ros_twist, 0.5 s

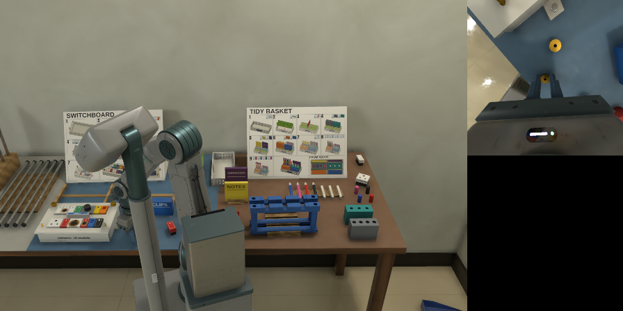R 292 177 20, 0 0 -100, 70 -71 0, 18. Base. Camera -884 161 1064, 81 -24 -54, -30 -95 -2

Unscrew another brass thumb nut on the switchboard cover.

twist: {linear: {x: 0.001, y: 0.001, z: 0.001}, angular: {x: 0.00, y: 0.00, z: 0.00}}
gripper: {position: 0.032}
cmd_vel: {linear: {x: 0.000, y: 0.000}, angular: {z: 0.000}}
